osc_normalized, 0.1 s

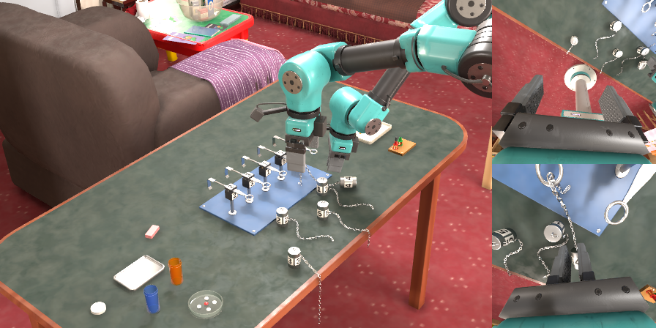R 690 -113 74, 17 5 -98, 31 -95 1, 15. L 676 236 323, 0 0 -100, 0 -100 0, 94. Camera 305 1493 1140, 32 -78 -54, -94 -35 -4

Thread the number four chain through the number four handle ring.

[0.010, 0.002, -0.052, 0.000, 0.000, 0.000, 0.69, 0.000, 0.000, 0.000, 0.000, 0.000, 0.000, -1.00]
